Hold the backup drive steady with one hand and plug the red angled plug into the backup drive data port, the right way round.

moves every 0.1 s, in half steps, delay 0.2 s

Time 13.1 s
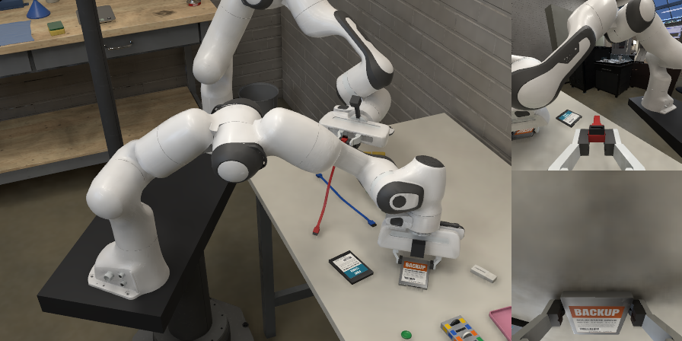C534 R591779545495599484596500472069e482683551 L551728613451500413413500549015e505655722

R500490500500500500490
R500476500
R499450504500502498500
R494428507505502497500
R488398520514502493500
R479380532523502488500
R467368548532504484500
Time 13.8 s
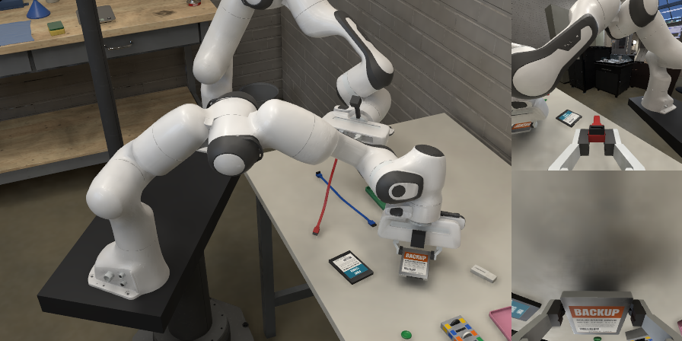C534 R590769546496599485596499471069e479677551 L551728613451500413413500549015e505655722

R461372561541504482500
R455388568545504479500
R455408570548504477500
R455426570549504480500
R455436570549504480500
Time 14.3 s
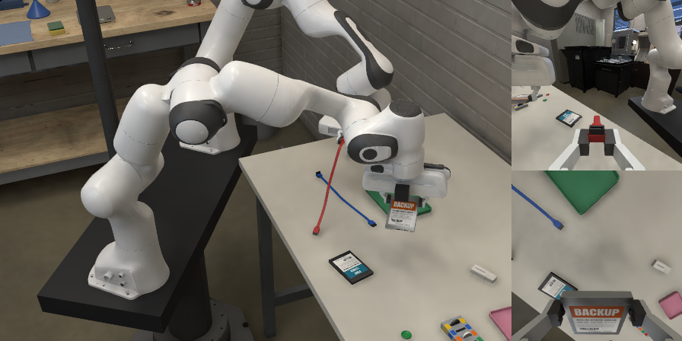C534 R581736560513598515594493467069e459654549 L551728613451500413413500549015e505655722

R455440570549504480500
R453438568549504480500
R455440568549504482500
R455440568549504482500
R455438570549502482500
